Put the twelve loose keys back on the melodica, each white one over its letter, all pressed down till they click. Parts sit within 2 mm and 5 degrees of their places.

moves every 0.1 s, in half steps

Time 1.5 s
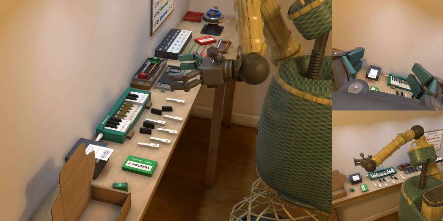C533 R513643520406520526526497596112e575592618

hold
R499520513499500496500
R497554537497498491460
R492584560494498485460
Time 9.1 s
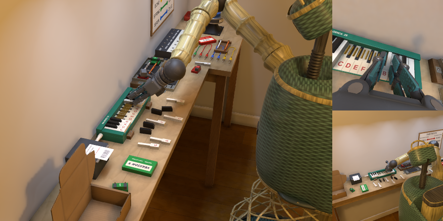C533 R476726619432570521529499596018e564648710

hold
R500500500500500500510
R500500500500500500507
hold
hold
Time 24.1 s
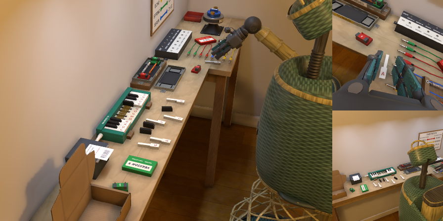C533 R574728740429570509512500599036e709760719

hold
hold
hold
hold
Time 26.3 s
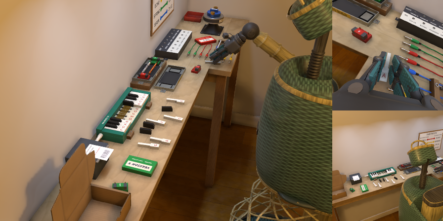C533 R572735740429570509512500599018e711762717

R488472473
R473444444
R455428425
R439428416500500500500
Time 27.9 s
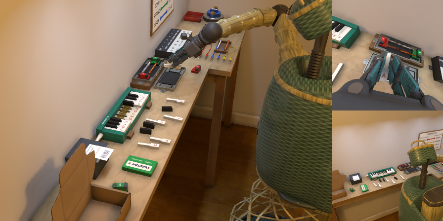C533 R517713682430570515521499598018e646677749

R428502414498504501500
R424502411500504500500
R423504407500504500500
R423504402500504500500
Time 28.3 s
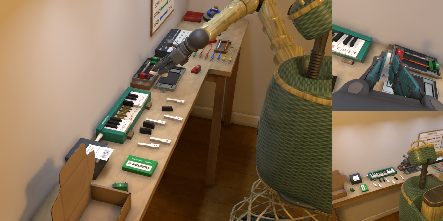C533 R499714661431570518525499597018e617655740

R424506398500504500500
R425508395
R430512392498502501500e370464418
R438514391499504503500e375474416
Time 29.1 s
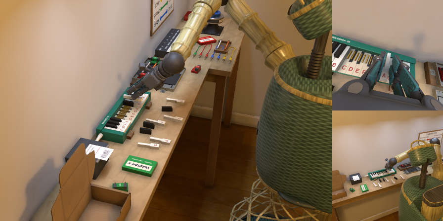C533 R475720620432570521529499596018e566639706

R495506474
R500500494
hold
hold
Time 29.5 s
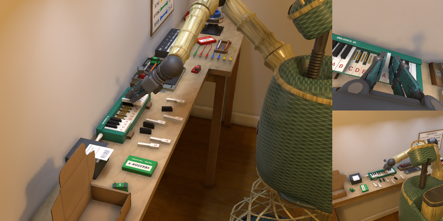C533 R474721615432570521529500596018e564639703

R500502500
R500504500
R501508502
R500510500
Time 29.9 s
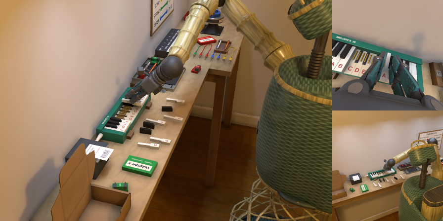C533 R474722615432570521529499596018e563640703

R500512500
R500512500
R500510500
R500510500
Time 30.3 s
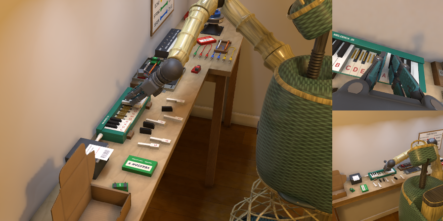C533 R473724615432570521529500596018e562641703

R500510500
R500508500
hold
hold
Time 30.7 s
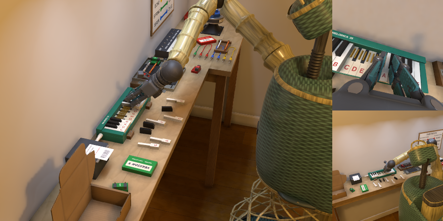C533 R473726615432570521529499596018e562642703

hold
R500500500
R500500500500500500510
R500500500500500500507
hold
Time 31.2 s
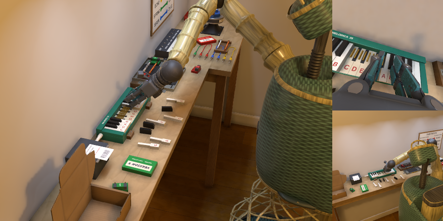C533 R473726615432570521529500596026e562642703

hold
hold
R504494499
R505490496499500503474
R505492496
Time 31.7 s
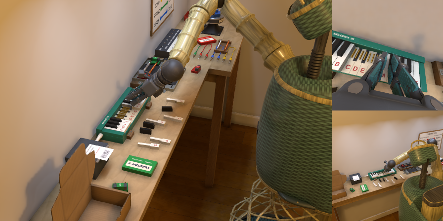C533 R474725615431570521529500596003e562641704

hold
hold
hold
R500504500
R500510500
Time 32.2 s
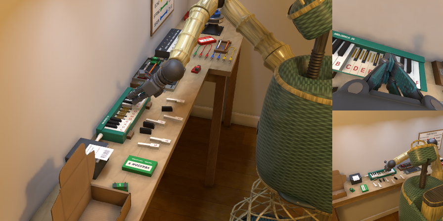C533 R474725615431570521529500596000e562641704

R500512500
R497512499
R497510499
R498512501
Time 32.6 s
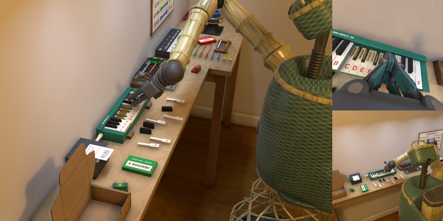C533 R474727615431569521529500596000e562642704

hold
hold
R521488492
R546468481500500500530
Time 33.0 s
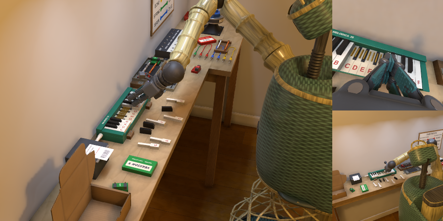C533 R474727615431569521529500596000e562641704

R564460459501504502500
R566474437503506501500
R551502419502506499500
R537520414500506500500
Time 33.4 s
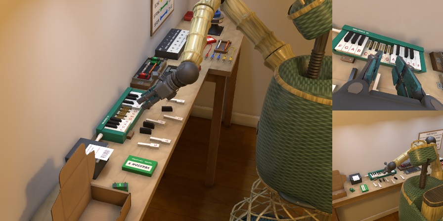C533 R488721602431569523532500595036e560634695

R526524426
R518520444
R509512471
R503504490
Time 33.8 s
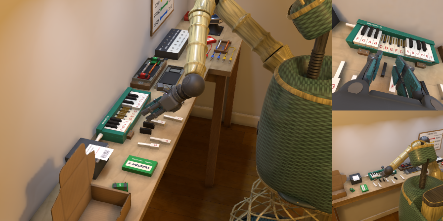C533 R492726591431568524533500594036e551633683

hold
hold
R493516505
R488532507500500500487
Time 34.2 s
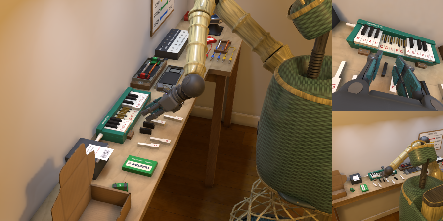C533 R492727591431568524533500594036e551634683

R488536507
R492526503500500500487
R498516501
R500508500
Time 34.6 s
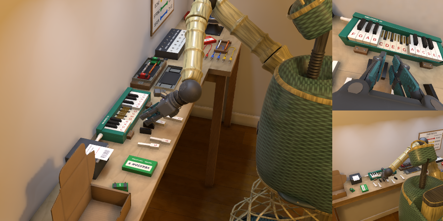C533 R490733592431569524533500594020e548637683

hold
hold
R500500500500500500487
hold
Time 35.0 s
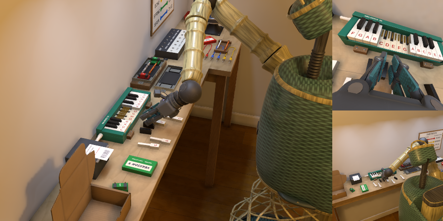C533 R490733592431568524533500594010e548638683

hold
hold
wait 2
R494472517
R489444538
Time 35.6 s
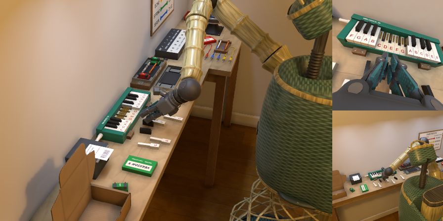C533 R489729594431568524533500594010e550637684

R484422555e563478562
R476418562500498500500
R462430563500496500500
R448450560501494502500
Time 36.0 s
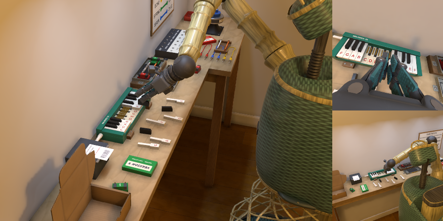C533 R483714607431569522531500595010e563633698

R432492546503494501500
R424526530
R430536519500498500500
R447526513
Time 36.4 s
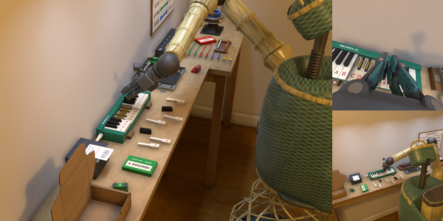C533 R468718614431569521529500596010e563638701

R473514508
hold
hold
hold
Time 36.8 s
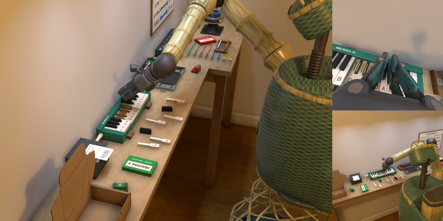C533 R466719615430569521529500596010e562639701

hold
hold
R499502498
R499504498
R497506499
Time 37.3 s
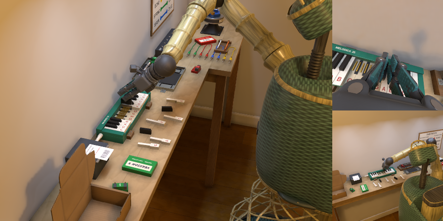C533 R466719614430569521529500596010e561640701

R497508499
R500510500
R500510500
R500510500
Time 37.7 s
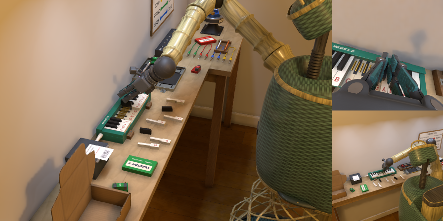C533 R465721615430569521529500596010e560641701

R500508500
R500508500
R502510499
R502508499
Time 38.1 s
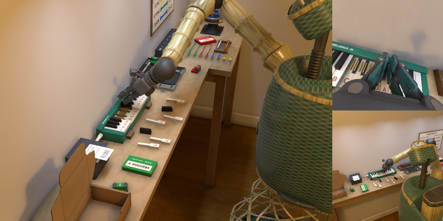C533 R466724615430569521529500596010e560642701

hold
R500500500
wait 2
R500500500500500500510
R500498500500500500507
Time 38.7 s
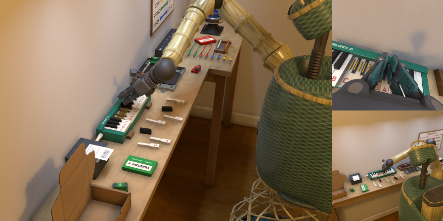C533 R466724615430569521529500596017e560642701

hold
hold
R499498498
R499492498
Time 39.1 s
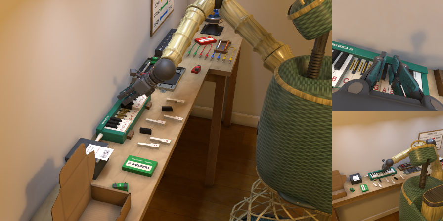C533 R465724615430569521529500596017e560642701

R500490500501500502483
hold
R500500500
hold
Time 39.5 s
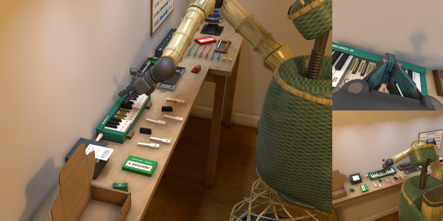C533 R465723615430568521529500596000e560641701

R499504498
R500506500
R500510500
R500512500
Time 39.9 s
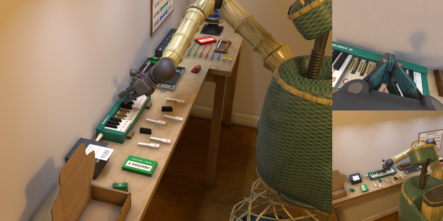C533 R465724615430568521529500596000e560642701

R499512498
R497510499
R498510501
hold
R498510501
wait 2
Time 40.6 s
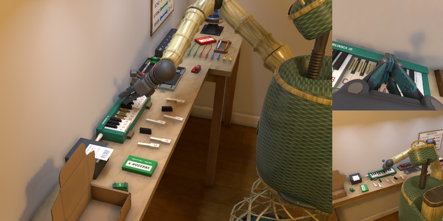C533 R465725615430568521529500596000e559642701

R525490482
R551472460499498498530
R569466428500494500500e496470472
R569478404502494499500e478470451
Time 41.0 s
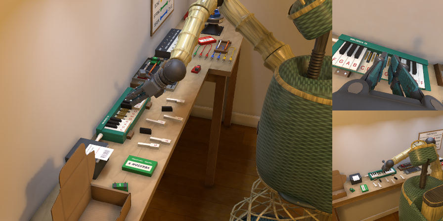C533 R476720604429568519526500597026e560638698

R561494392502494499500
R558500385499492498500
R558504385499492498500
R554512386500492500500
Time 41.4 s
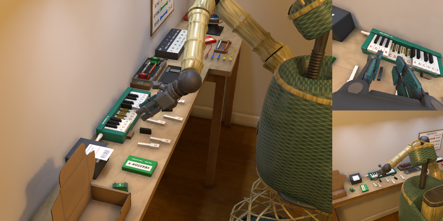C533 R489720580429568516521500598036e551632682

R546524389500492500500
R541530397
R531532416500496500500
R521526437
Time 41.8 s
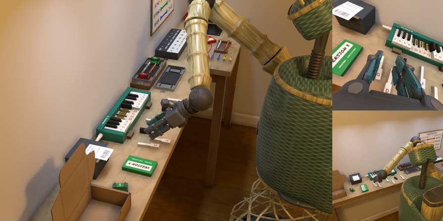C533 R496726562428568514518499598036e541632661

R511516466
hold
hold
hold
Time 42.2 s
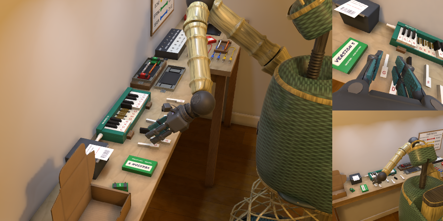C533 R497728558428568513517500598036e539633656

R494518502
R489532506500502500495
R489534506
R492526503500500500495
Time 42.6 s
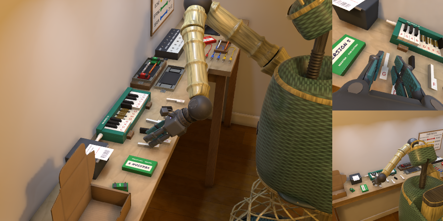C533 R496733559428568514518500598029e537636656

R498516501
R498508501
R500502500
hold
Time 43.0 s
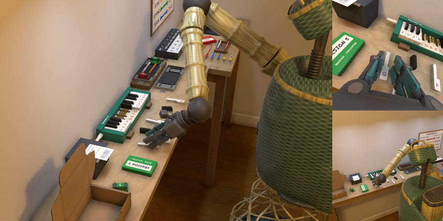C533 R495735559428568513518500598028e536637656

R500500500500500500483
hold
hold
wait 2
R500500500500500500490
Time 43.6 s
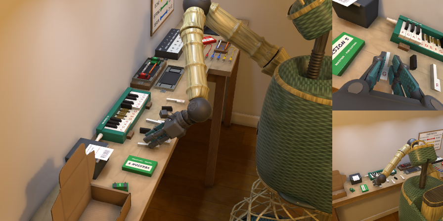C533 R495735559428568513518500598018e536637656

hold
hold
R494476524
R485450550
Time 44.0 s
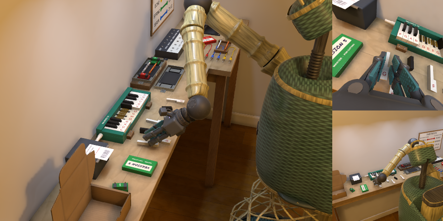C533 R494732562428568514518499598018e537636658

R478434574497502499500
R474436586500504500500
R469446595500506500500
R467458600500508500500
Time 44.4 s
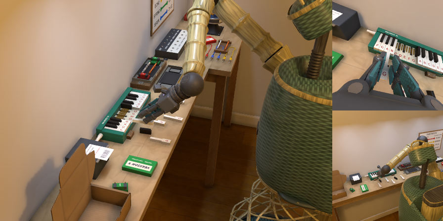C533 R489721578429568515520500598018e549631677

R465470607500510500500
R463484607502510499500
R458496601502508499500e537524572
R456506589500508500500
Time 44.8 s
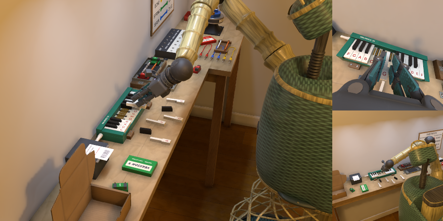C533 R480717603430569519527500596018e560634695

R456520561
R463528533
R476520511503500501500
hold
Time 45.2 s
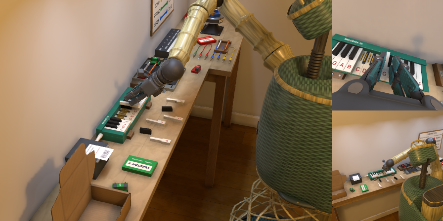C533 R473721610430569521528500596018e560639700

hold
hold
R500502500
R500504500
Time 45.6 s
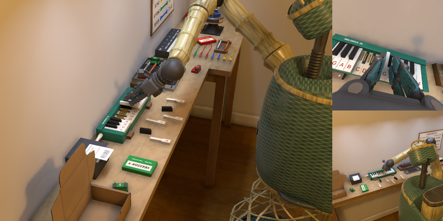C533 R473721610430569521528500596018e560639699

R502506499
R502508499
R500510500
R500512500
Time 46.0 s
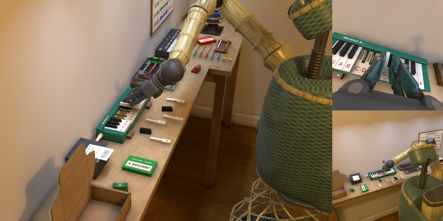C533 R473723610430568521528500596018e560639699

R500512500
R500512500
R500510500
R500508500
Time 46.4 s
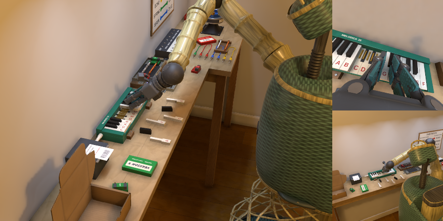C533 R473725610430569521528500596018e559641699

R500504500
R500502500
hold
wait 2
R500500500500502500510
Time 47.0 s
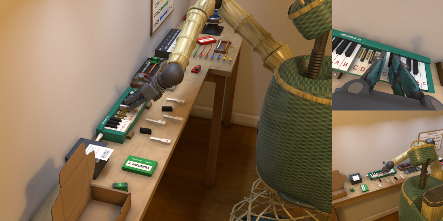C533 R473726610430569521529500596018e558641699

R500500500500502500507
R500500500500500500500
hold
hold
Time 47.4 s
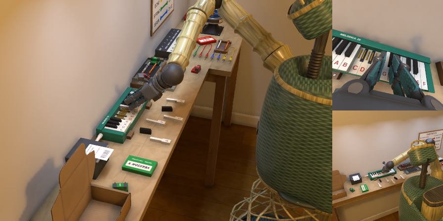C533 R473726610430569521529500596020e558641699

hold
hold
hold
R500496500
R499492498
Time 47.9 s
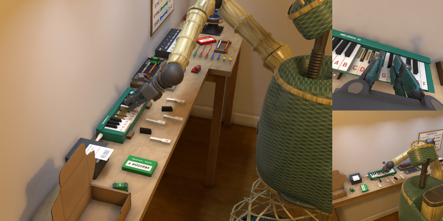C533 R473726610430569521529500596025e559641699

R497492499500500500475
hold
hold
hold
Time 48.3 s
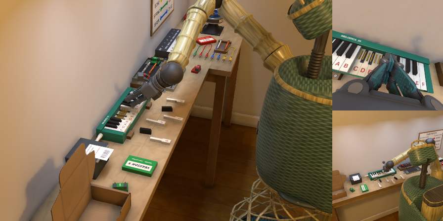C533 R473725610430569521529500596000e559641699

R500502500
R500506500
R500510500
R500512500
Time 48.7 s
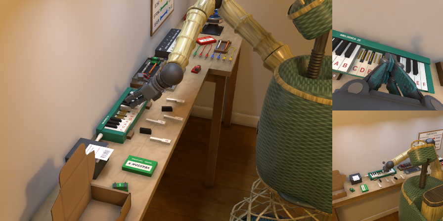C533 R473726610430569521529500596000e558641699

R500512500
R499514498
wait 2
R498516501
R498518501
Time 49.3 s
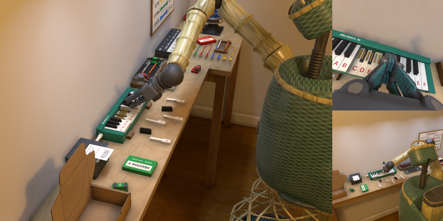C533 R473726610430568521529500596000e558641699

hold
R497520499
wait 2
R500508500
R502494499499500498530
R511478496
